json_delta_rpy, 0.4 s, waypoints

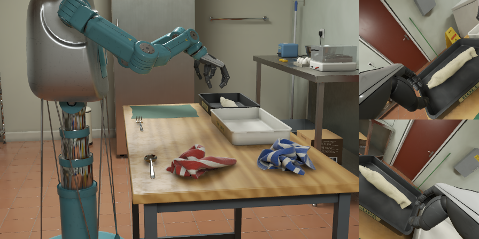R 588 -115 136, 6 6 -100, 100 -6 6, 30, tips 15 24 125, 21 69 125, 4 70 125. L 592 151 139, 8 -7 -99, -100 3 -8, 29, tips 15 -25 124, 21 -69 126, 4 -69 125. Base. Camera 179 -2159 437, 12 97 -21, 99 -13 -1

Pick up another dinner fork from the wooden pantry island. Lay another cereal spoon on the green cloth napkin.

{"right": {"position": {"x": -0.5, "y": 0.2, "z": 41.9}, "rotation": {"roll": -0.1, "pitch": 0.0, "yaw": 0.0}, "thumb": {"thumb_x": 0.2, "thumb_y": -0.2, "thumb_z": -0.8}, "index": {"index_x": 0.0, "index_y": 0.2, "index_z": -0.4}, "middle": {"middle_x": 0.0, "middle_y": 0.0, "middle_z": 0.8}}, "left": {"position": {"x": -0.4, "y": -0.6, "z": 42.2}, "thumb": {"thumb_x": 0.1, "thumb_y": 0.3, "thumb_z": 0.0}, "index": {"index_x": 0.0, "index_y": -0.2, "index_z": 0.2}, "middle": {"middle_x": 0.0, "middle_y": 0.2, "middle_z": -0.1}}, "base": {"forward": 0.0, "left": 0.1, "turn_left": 0.0}}
